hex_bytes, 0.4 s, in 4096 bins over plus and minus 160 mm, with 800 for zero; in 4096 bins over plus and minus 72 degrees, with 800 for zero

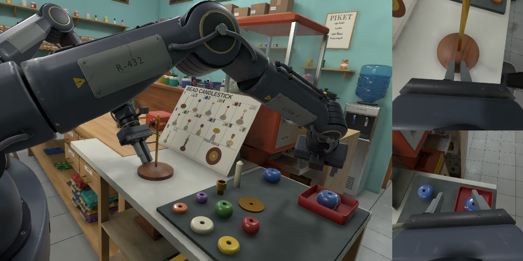R 360 243 624, 37 70 61, 86 0 -51, 69. L -142 321 771, 52 76 -38, -60 0 -80, 13. Base. Camera 355, 2 26 97, 100 -9 0

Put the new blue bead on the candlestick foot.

81B4209688B77FB7424A2800800800800800800E26800800800
